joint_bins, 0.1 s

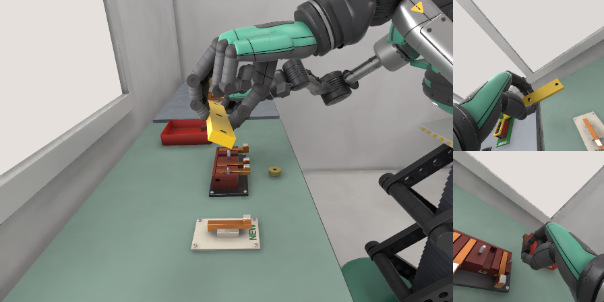R joints 50 34 -47 113 -2 -82 62, 606 -140 108, 42 -8 -90, 88 -19 43, 5, tips 15 32 124, 16 61 125, 7 44 65, -10 41 57, -22 40 52. L joints 56 45 -22 115 31 -80 35, 615 251 267, 43 1 -90, -90 -4 -43, 21, tips 15 -29 124, 24 -65 125, 6 -65 125, -10 -43 56, -22 -42 51. Torso joints 206. Base. Camera 605 601 378, 1 -90 -43, -100 1 -5

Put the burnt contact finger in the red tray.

131 128 130 117 127 130 130 0 128 128 128 128 128 128 128 129 127 128 128 128 128 129 127 128 128 128 128 128 128 128 17 128 128 128 128 128 128 128 128 128 128 128 128 128 128 128 128 128 128 128
